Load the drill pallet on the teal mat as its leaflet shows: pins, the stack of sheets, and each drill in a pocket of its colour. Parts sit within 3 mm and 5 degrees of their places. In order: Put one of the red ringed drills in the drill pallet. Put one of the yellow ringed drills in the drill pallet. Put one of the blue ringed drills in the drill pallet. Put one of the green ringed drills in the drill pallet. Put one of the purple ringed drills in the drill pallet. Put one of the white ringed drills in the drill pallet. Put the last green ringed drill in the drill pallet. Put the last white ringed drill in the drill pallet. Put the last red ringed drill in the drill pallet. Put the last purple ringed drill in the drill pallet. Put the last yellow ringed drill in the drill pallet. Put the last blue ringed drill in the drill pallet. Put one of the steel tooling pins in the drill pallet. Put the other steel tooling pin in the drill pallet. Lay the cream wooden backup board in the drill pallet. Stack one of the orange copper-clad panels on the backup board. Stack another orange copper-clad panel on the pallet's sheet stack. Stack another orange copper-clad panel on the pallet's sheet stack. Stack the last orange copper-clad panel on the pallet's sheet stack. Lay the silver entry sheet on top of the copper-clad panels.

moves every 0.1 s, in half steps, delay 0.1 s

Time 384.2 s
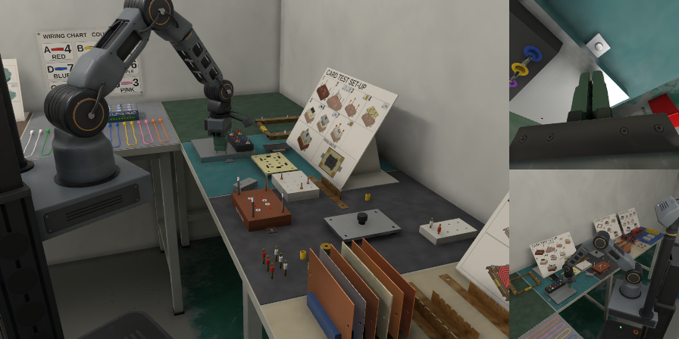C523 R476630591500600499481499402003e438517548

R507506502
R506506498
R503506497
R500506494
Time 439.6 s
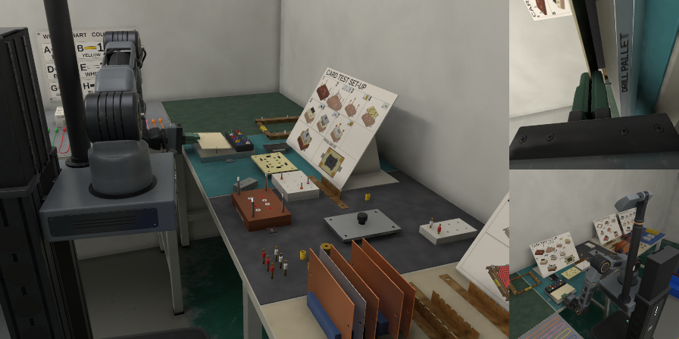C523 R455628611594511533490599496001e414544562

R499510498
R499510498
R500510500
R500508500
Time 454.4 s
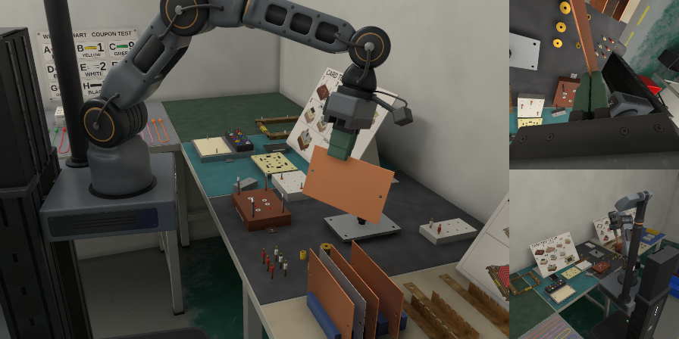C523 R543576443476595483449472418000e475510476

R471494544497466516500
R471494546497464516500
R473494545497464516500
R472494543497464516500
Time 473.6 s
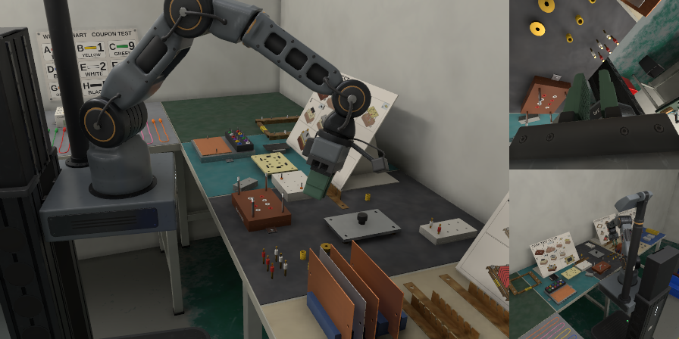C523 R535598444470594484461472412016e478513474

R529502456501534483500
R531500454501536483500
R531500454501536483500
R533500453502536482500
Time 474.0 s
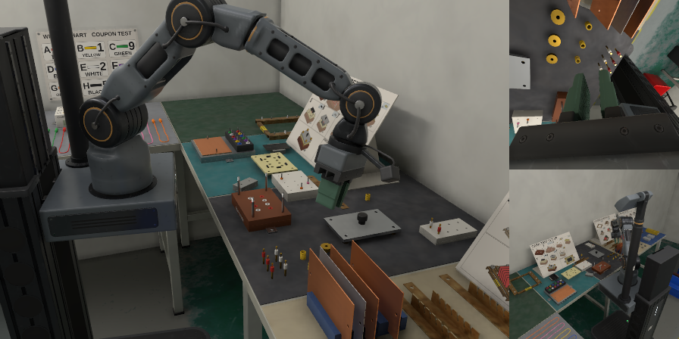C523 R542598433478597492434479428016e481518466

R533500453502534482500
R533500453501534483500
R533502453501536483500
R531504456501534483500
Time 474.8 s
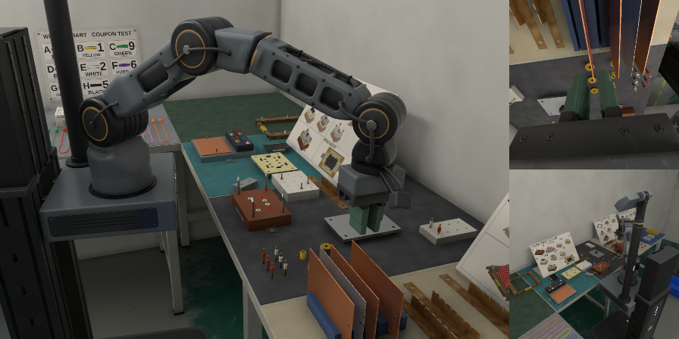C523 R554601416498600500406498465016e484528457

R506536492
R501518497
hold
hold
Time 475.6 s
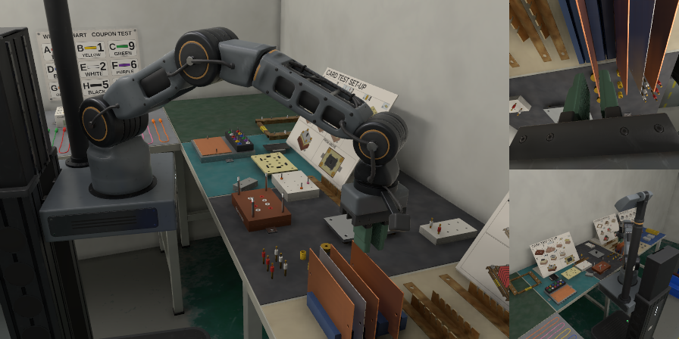C523 R555609414500600500405500468016e486532455

R500528500
R500518500
hold
hold
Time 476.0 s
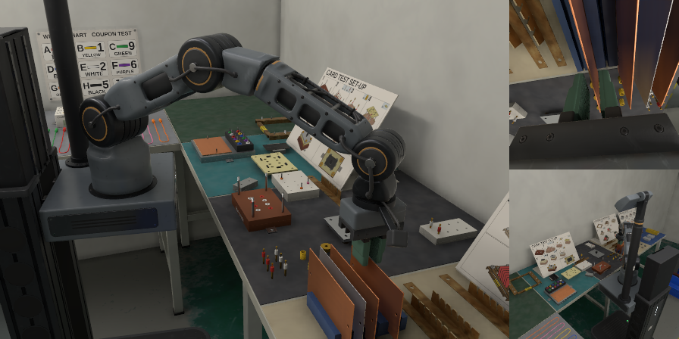C523 R555614414500600500405500468016e487534454

R500498500500500500484
hold
hold
hold
hold
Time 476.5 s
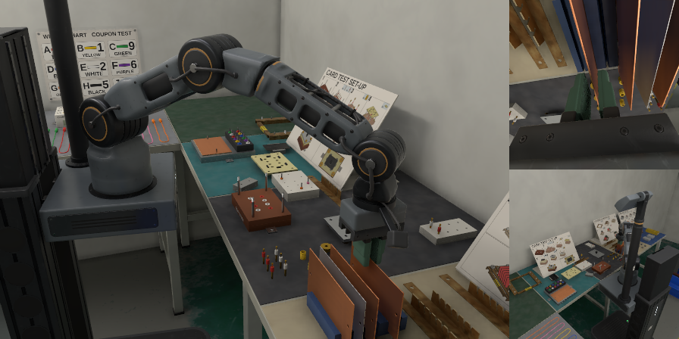C523 R555614414500600500405500468004e487534454

hold
hold
hold
R498472501
R498440501
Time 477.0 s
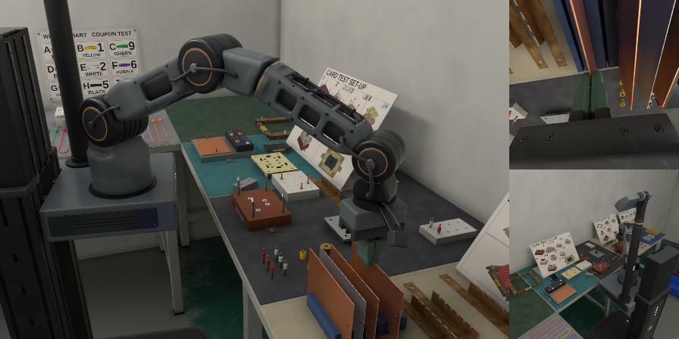C523 R555614414500600500405500468000e487534454

R500412500
R500402500
R500396500
R497400503500498500500
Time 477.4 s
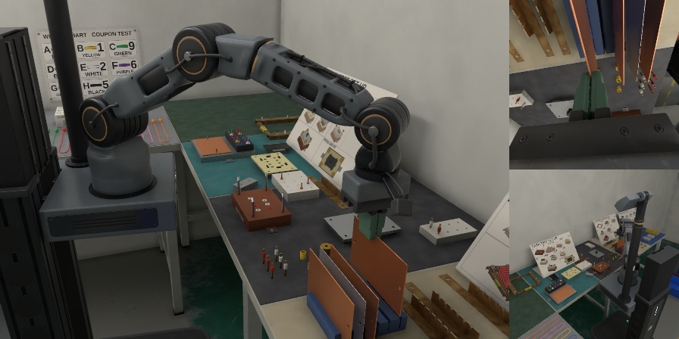C523 R555598414500600500405500468000e484529456

R490418514499490504500
R484440527496482508500
R476466540496474512500
R470482548496466514500
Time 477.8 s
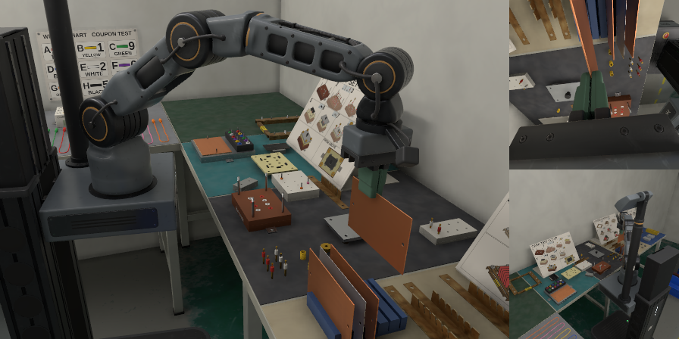C523 R554581417498600499407497462000e481523459

R469490551497464516500
R469490551495464516500
R467490551495464516500
R467490551495464516500
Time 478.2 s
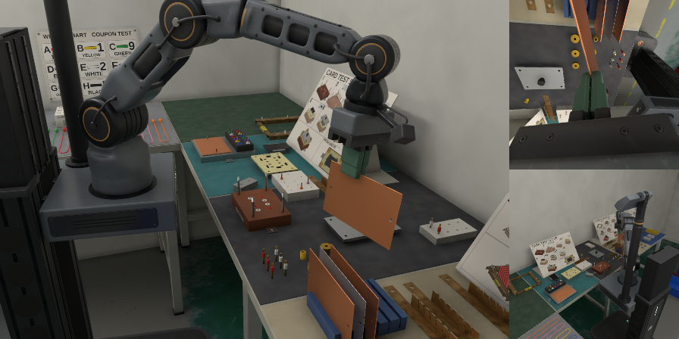C523 R546578428487599493423485438000e476514467

R469490551495464516500
R471492550495464516500
R472494548497464516500
R471494546496464514500
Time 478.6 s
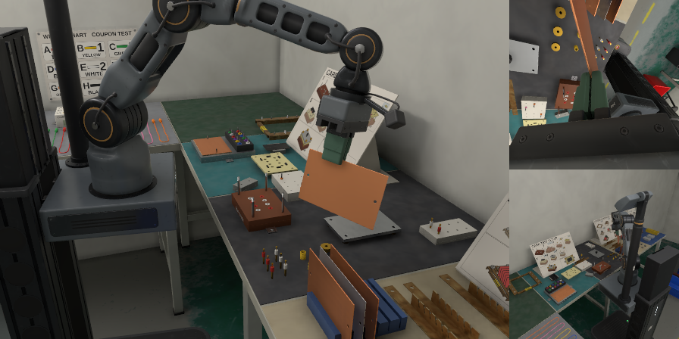C523 R540576439478596485444475421000e472508474

R471494544496464514500
R472494543496464514500
R472494543497464516500
R473494545497464516500
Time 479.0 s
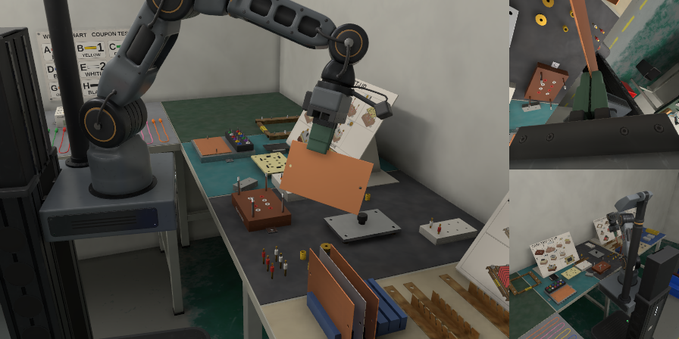C523 R535575447474594477466469411000e468505479

R473494545496464514500
R475494544496464514500
R474494543497464516500
R474496543497464516500
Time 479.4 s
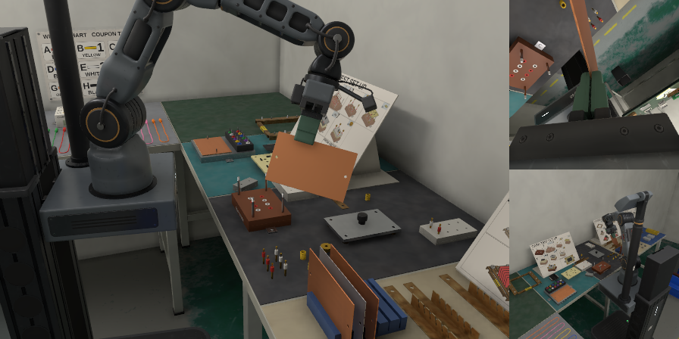C523 R528574457472590466498464407000e462501485

R476496540496464514500
R476498540496464514500
R478498539494464515500
R479498539494466515500
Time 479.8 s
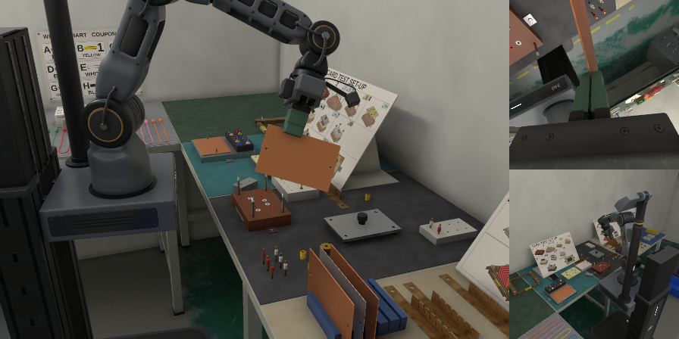C523 R523573466473586456526462411000e458498489

R478498539494464515500
R477498537494464515500
R478498539494464515500
R479498539497464516500
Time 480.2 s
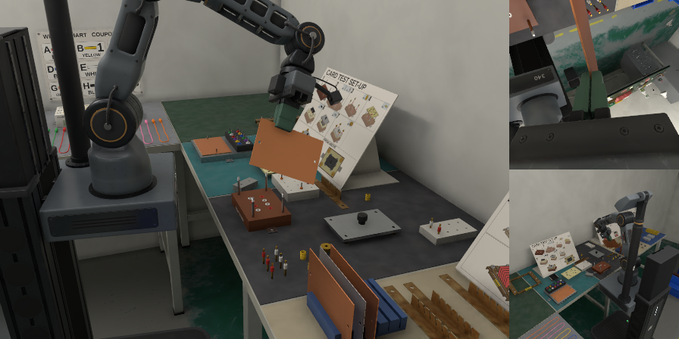C523 R519573474477581445552463423000e453497493

R479498539497464516500
R479498539494464515500
R479498539492464513500
R481500536492466513500
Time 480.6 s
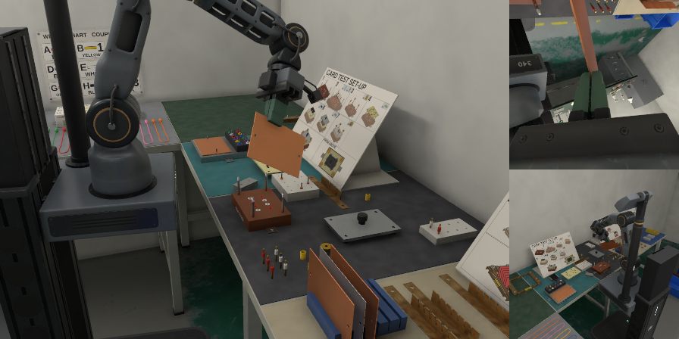C523 R515572481483577438571466439000e450496495

R481500536492464513500
R482500534492464513500
R483500536490464514500
R483500536490466514500
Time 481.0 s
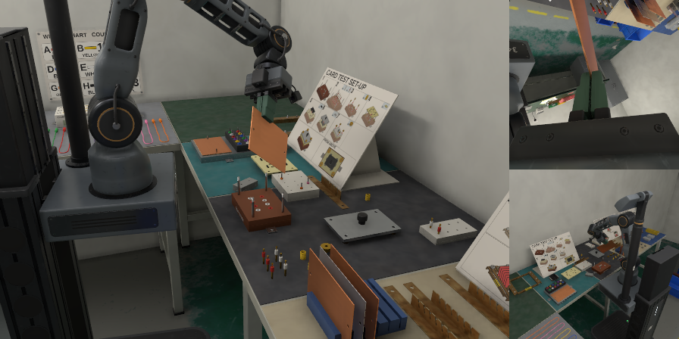C523 R510572490495571430589472465000e445494497

R483502536491466516500
R483502536492466513500
R483502536492464513500
R483500536490464514500
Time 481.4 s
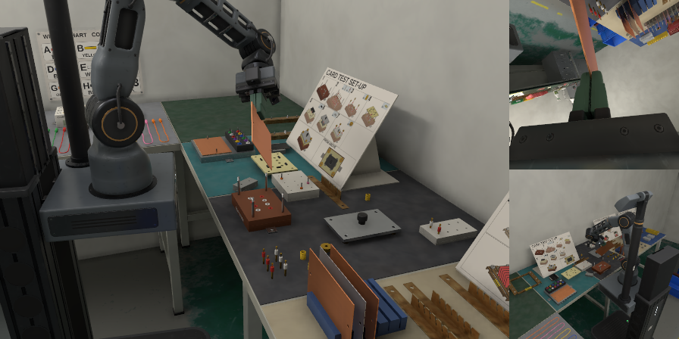C523 R507573496505566425597479487000e443494498

R483500537490464514500
R483502537490466514500
R483502537489466512500
R483502536487466513500
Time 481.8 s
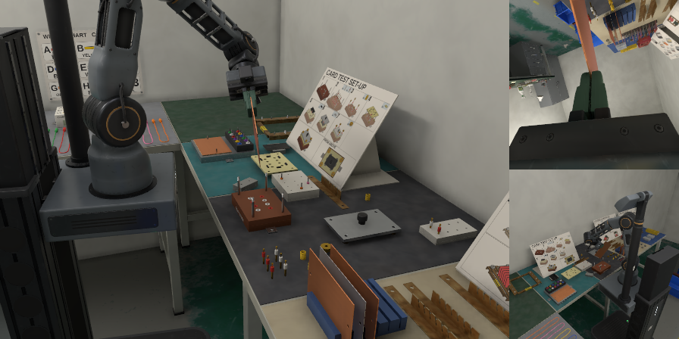C523 R503573504518562424598489514000e440494499

R483502537487466511500
R483504537485466511500
R483504537484466510500
R483504537484466510500
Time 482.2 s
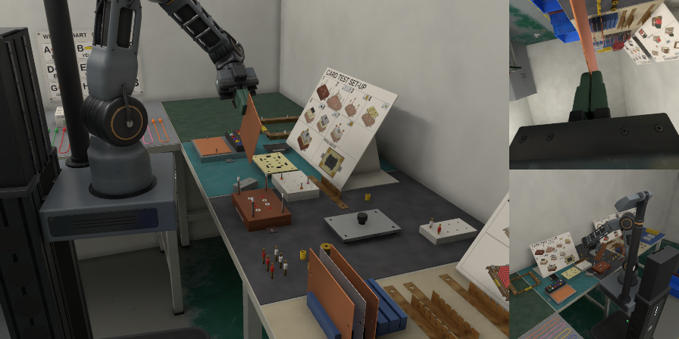C523 R499574513534555424591501542000e437494502

R483504537483466512500
R483504537483466512500
R483504537484466510500
R484504539484466510500
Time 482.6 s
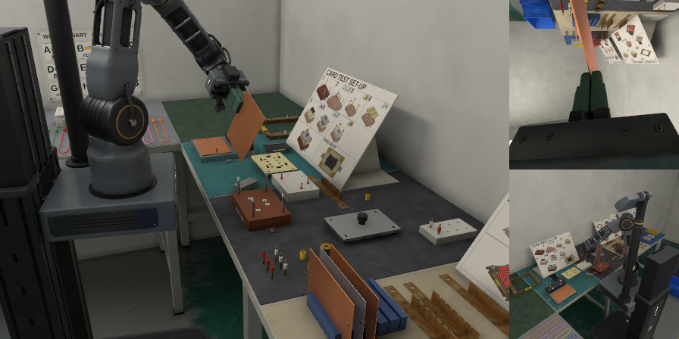C523 R496574520547550427579512560000e436494504

R484504539484466510500
R485504537484468510500
R489502523490480508500
R496500508497492503500
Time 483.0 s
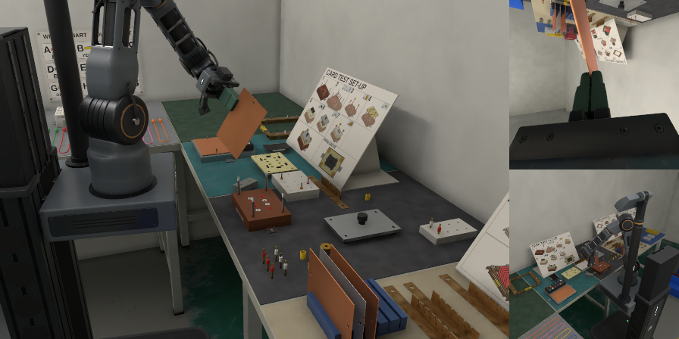C523 R492575529562545436559526576000e435494506

hold
hold
R493502517492488503500
R484506535485474505500
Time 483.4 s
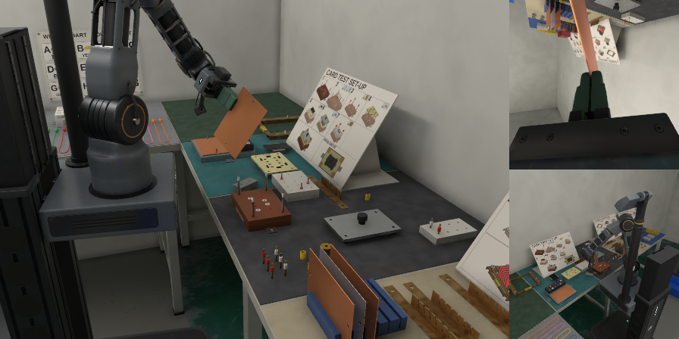C523 R492575530563546437558527577000e434494506

R479506545479468507500
R479506545477468506500
R479508545476468504500
R480508547478468503500
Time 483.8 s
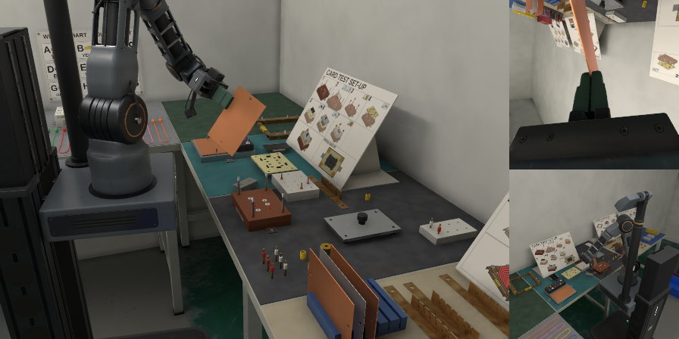C523 R488577539574539446538542583000e433495511

R480508547479468505500
R480508547479468505500
R478508548476468504500
R478508546476468504500
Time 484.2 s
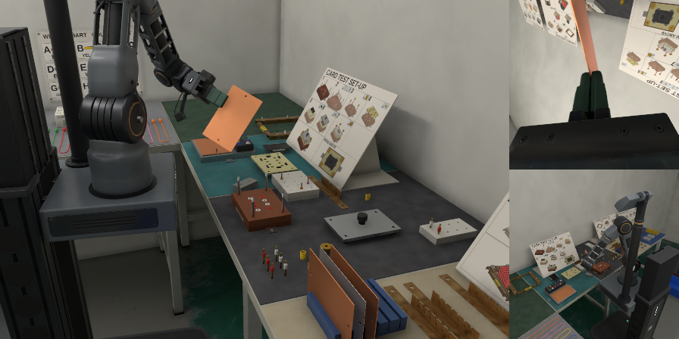C523 R483578549584534459517556581000e431497516

R478508548476468504500
R478510548478468503500
R476512553477470500500
R473512558474470498500
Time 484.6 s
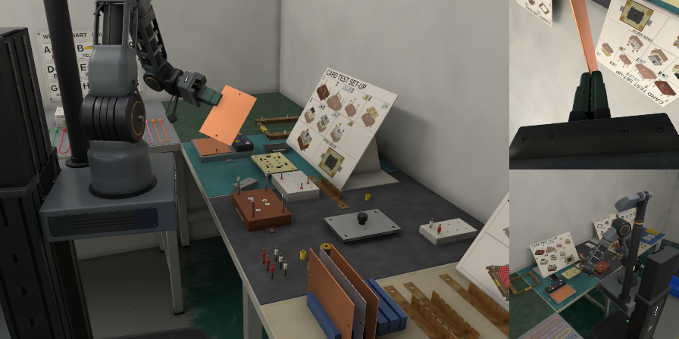C523 R479580558591531471500568573000e429498520

R471512558473472496500
R471514556473472496500
R471514556475472496500
R471514558475470496500
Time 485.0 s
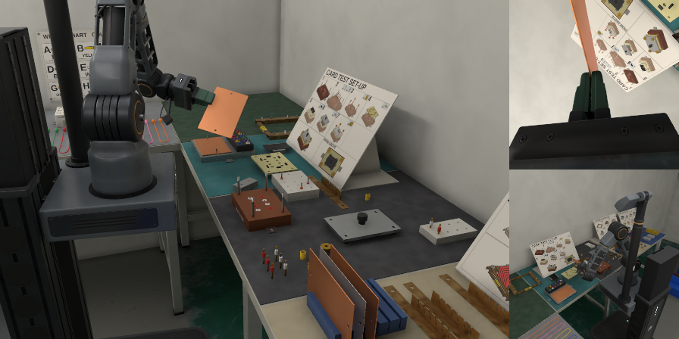C523 R473583570596524486488581557000e426502527

R471514558473470496500
R471516558473470496500
R469518563475472494500
R464520569473472490500
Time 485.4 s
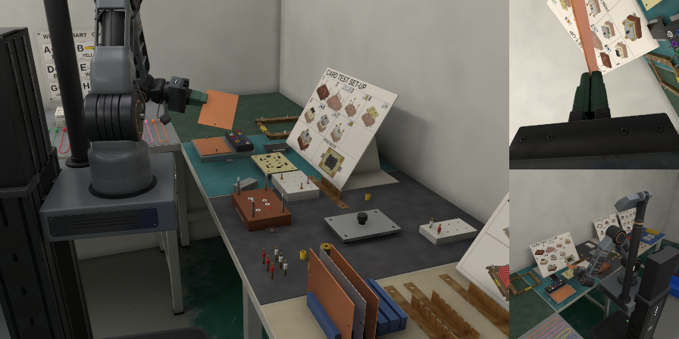C523 R466587583598520505480591535000e421507535

R463522572473474488500
R464522569475474488500
R467526564475474488500
R468532560475472488500
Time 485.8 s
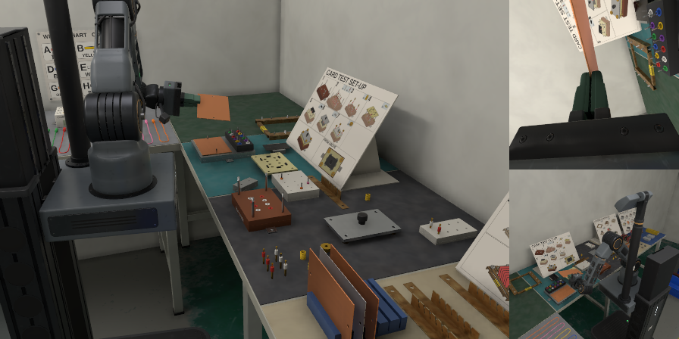C523 R459591598597514520483598514000e417514543

R474548555477476489500
R480564547483482493500
R491588535490490497500
R500602519497496499500
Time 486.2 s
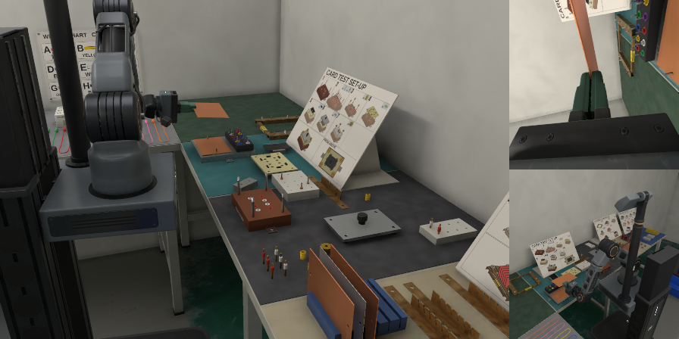C523 R454600608594511532489599498000e415522550

R507600508
R507588502
R504564499
R502542499
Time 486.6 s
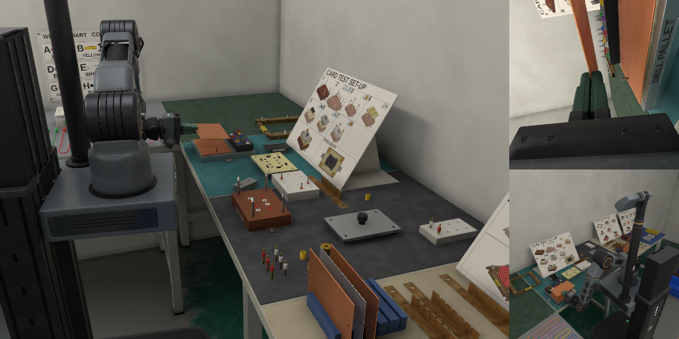C523 R454620611594511533490599496000e414538559

R500522500
R500510500
hold
hold
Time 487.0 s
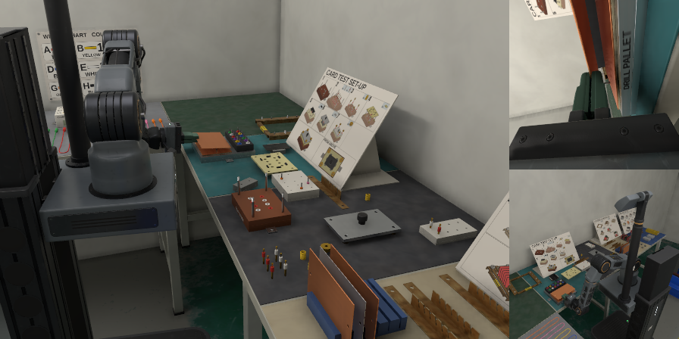C523 R455626611594511533490599496000e413543561

hold
R500500500
R502502499
R503506501
R500508500
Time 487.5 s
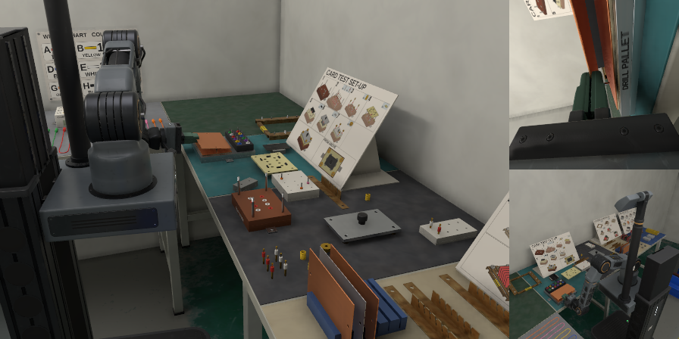C523 R455627611594511533489599496000e413543562

R500510500
R499512498
R500510500
R500504500
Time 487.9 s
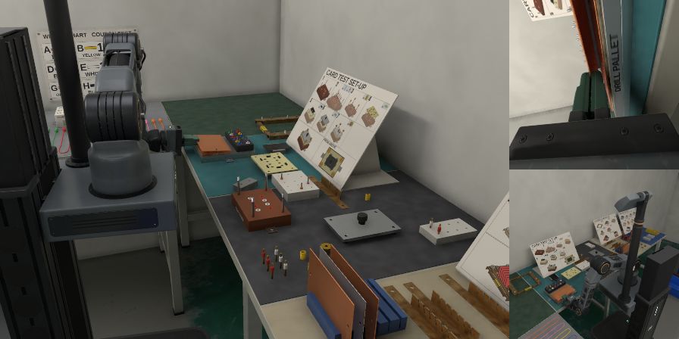C523 R455629611594511533489599496000e413545562

hold
hold
hold
R500500500500500500510
R500500500500500500507
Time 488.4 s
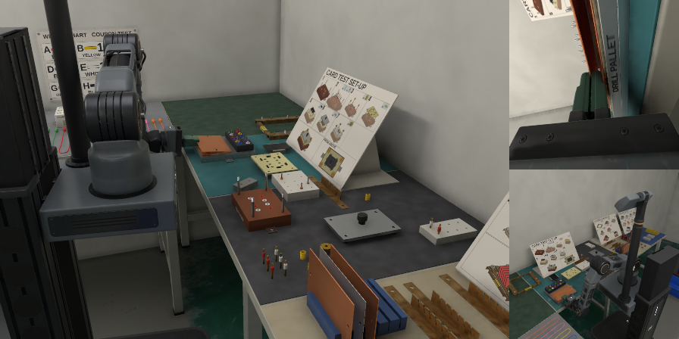C523 R455629611594511533489599496000e413545562

hold
R497498499
R492498496
R488498496
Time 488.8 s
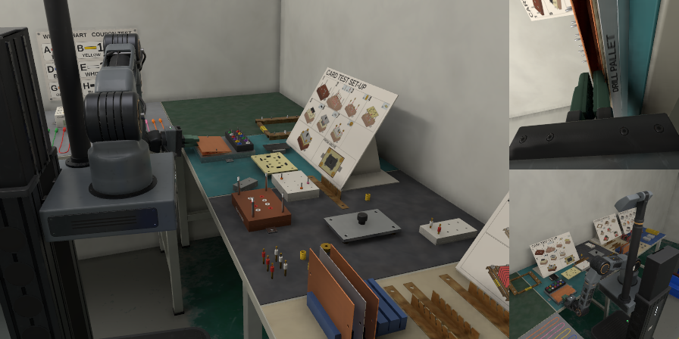C523 R455629611594511533489599496004e413545562

R484500495
R484500495
R480488492
R478464491
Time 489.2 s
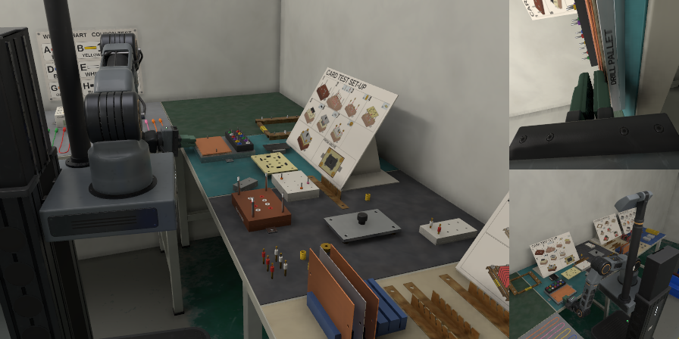C523 R452629610594511533489599496005e411545562

R476434491
R485406494
R495392491
R503386484
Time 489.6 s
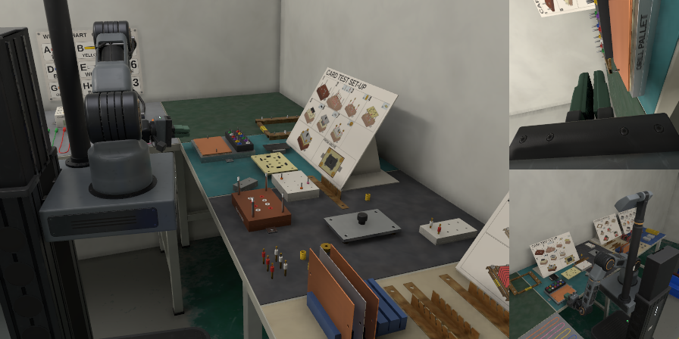C523 R447614608594511533489599496005e410529554

R511404469505506502511
R520430453511518507500
R528460440517526511500
R535482429522528514500
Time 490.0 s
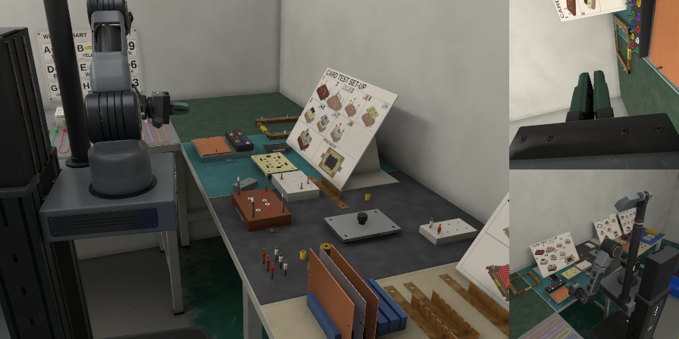C523 R449597602595513529487599500007e412518546

R541494421522530516500
R543500416522530516500
R540504419522530514500
R537504424522532509500
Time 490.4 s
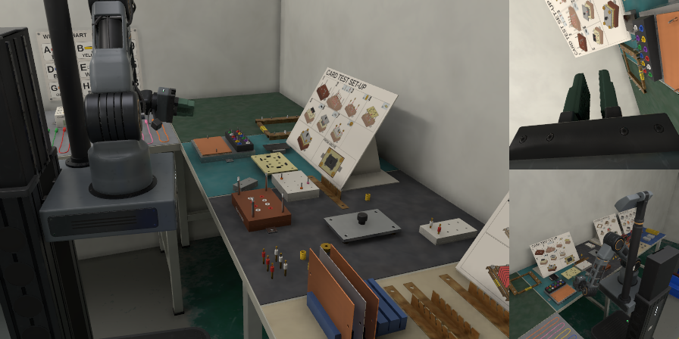C523 R457595587597520512478596519016e417511539

R535502429523534505500
R534502431523534505500
R534502431521534506500
R532502432521532506500
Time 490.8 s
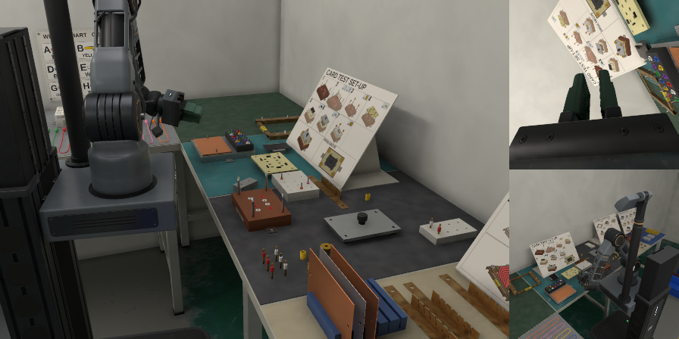C523 R466595569596526491480589542016e422506535

R531500435520532504500
R531500435522534503500
R527502438522534501500
R524502445519534500500
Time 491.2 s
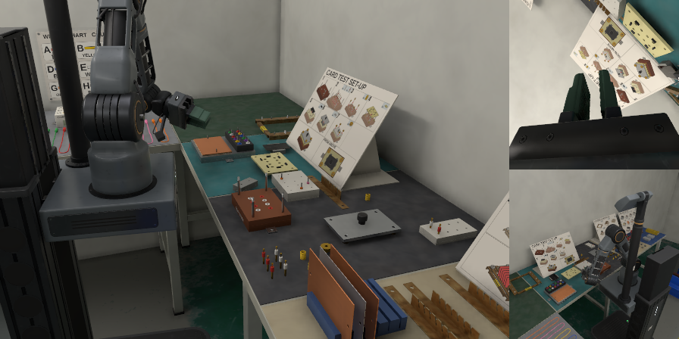C523 R471595557592531475488582557016e426504531

R522500448518534496500
R522500448518534496500
R521500449518534496500
R521500451520536495500
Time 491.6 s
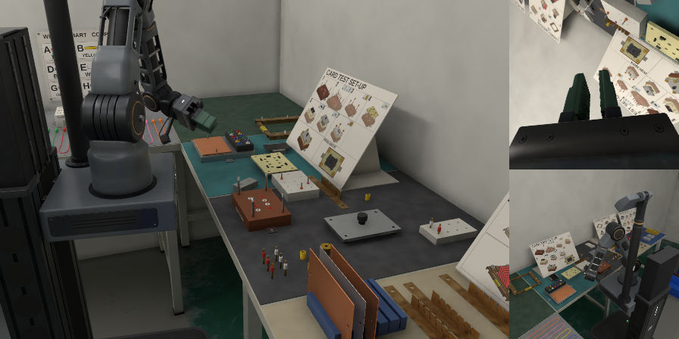C523 R477596545583535456507572569016e432502528

R521500451520536495500
R521502451518534496500
R521502449518534496500
R519502451518534496500
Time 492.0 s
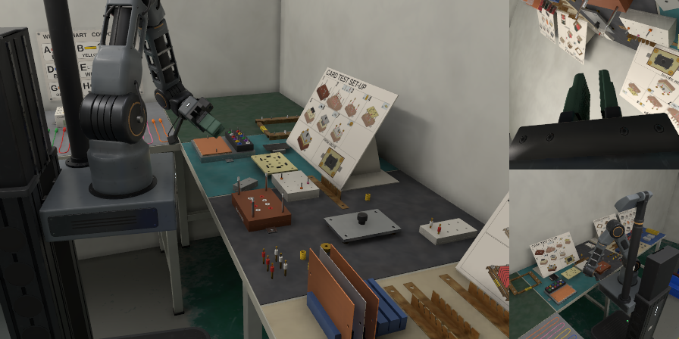C523 R481596534570540441528561574016e437501524

R519500456517534494500
R517500458516536490500
R516500461513536489500
R514500461513536487500
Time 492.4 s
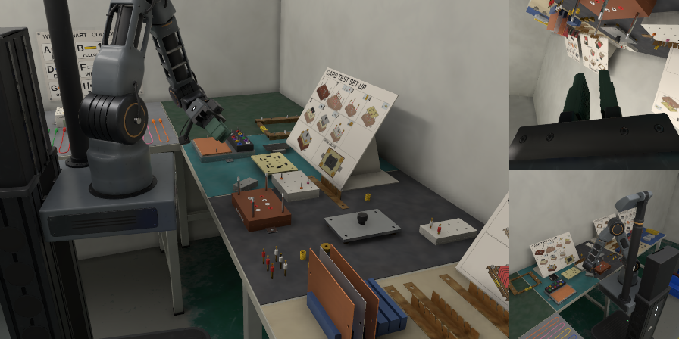C523 R485596526558544431546552572016e440500521

R514500461513534489500
R515500463513534489500
R515500463513534489500
R515502463513536489500
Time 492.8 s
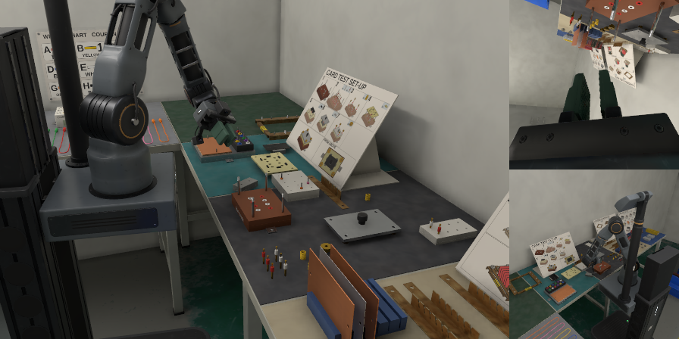C523 R488596518543547423567541562016e444500519

R514502461513536489500
R514502461513536489500
R515500463513534489500
R516500465513534489500
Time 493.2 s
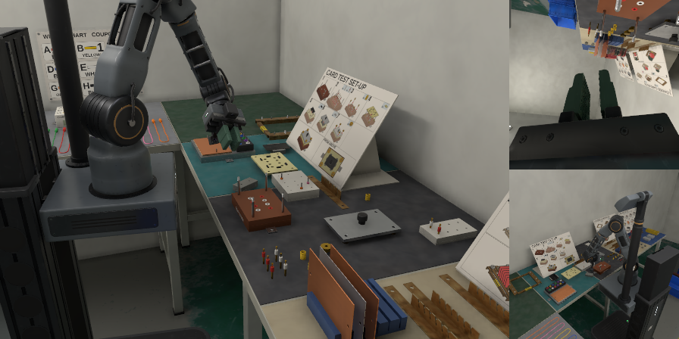C523 R491596509524553419586528543016e449499514

R516500465513534487500
R514500466510534486500
R514500466507536485500
R514502466507536485500
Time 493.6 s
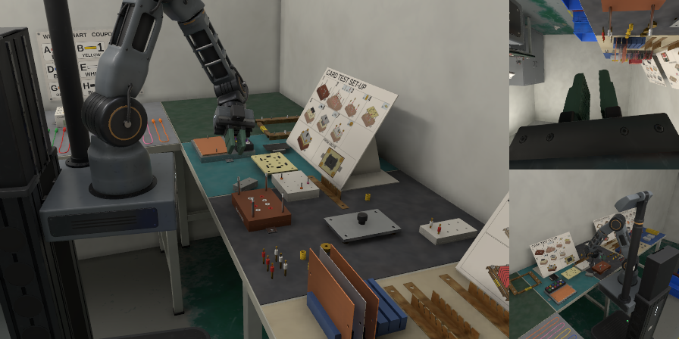C523 R494597501508558419596516522016e452499509

R516502465506536485500
R516500465506536485500
R516500465507534485500
R514502468507534485500
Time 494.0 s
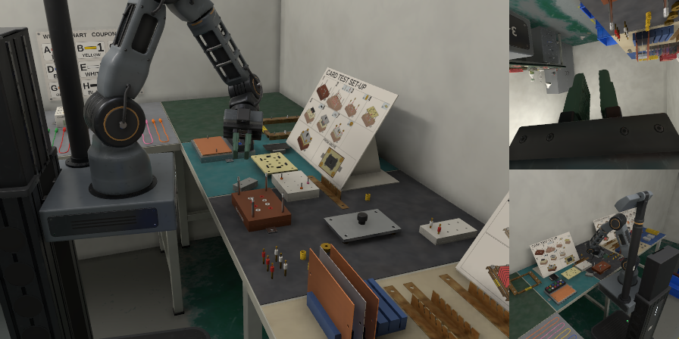C523 R498597494494562422600505496016e456499506

R514502468506536485500
R516500467506536485500
R512500473504528488500
hold
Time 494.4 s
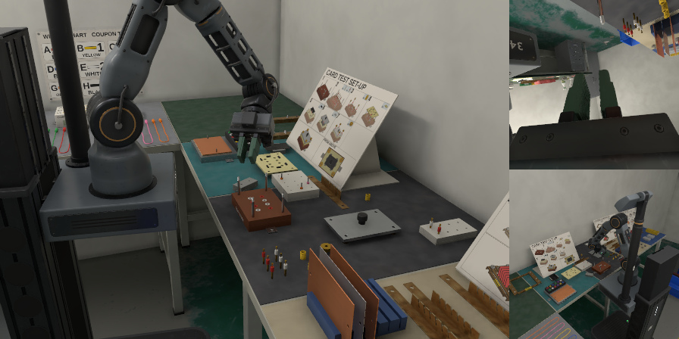C523 R501597487481567428596496471016e458500502

hold
R501500502500500500500
hold
R504500492503508497500
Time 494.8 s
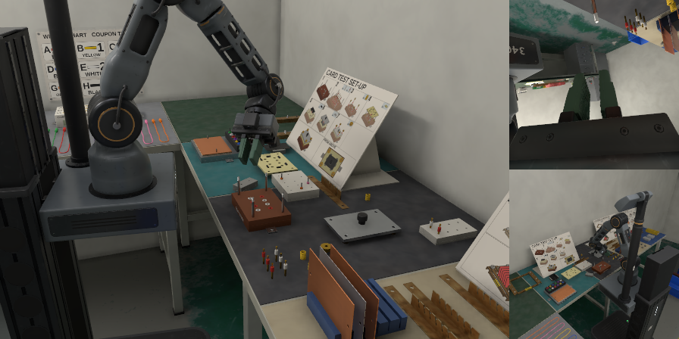C523 R501597486480568429595494468016e459500502

R510500480505522490500
R515500470506532485500
R516502467506534485500
R516502467506536485500
